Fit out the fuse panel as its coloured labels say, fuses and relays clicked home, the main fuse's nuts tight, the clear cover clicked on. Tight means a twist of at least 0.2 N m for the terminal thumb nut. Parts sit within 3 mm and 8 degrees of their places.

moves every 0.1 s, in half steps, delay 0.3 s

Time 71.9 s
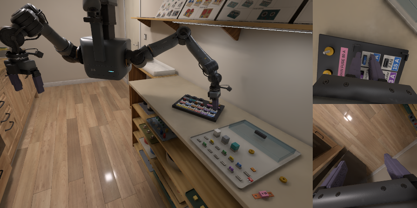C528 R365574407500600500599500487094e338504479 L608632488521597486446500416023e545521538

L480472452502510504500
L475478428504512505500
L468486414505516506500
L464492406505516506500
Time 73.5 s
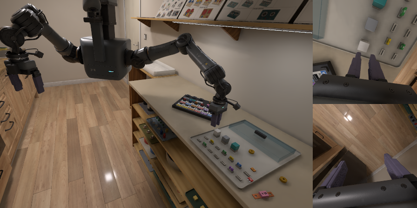C528 R365574407500600500599500487094e339504479 L584625424503600495417500444023e540529488

L483532461505514503500
L493524483503510502500
L497510493
hold
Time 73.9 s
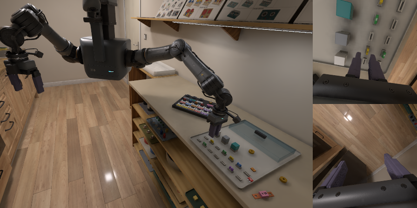C528 R365575407500600500599500487094e339504479 L579631411500600500412500453023e532537472

hold
L500502500
L502512501500498500500
L502522501501496498500
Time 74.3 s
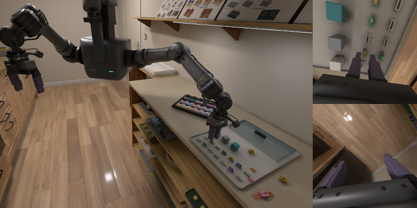C528 R365575407500600500599500487094e338504479 L578632410500600500411500455023e531538471

L502526501501496498500
L500520500
L500512500
hold
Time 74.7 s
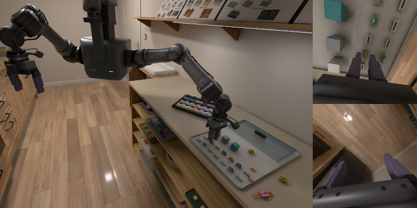C528 R364575407500600500599500487094e338504479 L578636410500600500412500453023e531540470

hold
L500498500500500500478
hold
L500500500
hold
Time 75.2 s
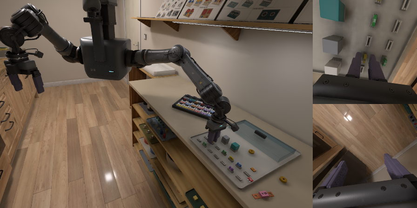C528 R365575407500600500599500487094e338504479 L578637410500600500412500453023e532541470

hold
hold
hold
hold
L500486500
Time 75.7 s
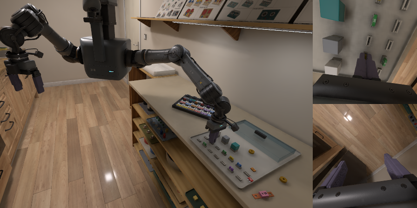C528 R365575407500600500599500487094e338504479 L578637410500600500412500453005e532541470

L499470504
L494458523500496500500
L488458545500490500500
L482466566500488500500e540460578
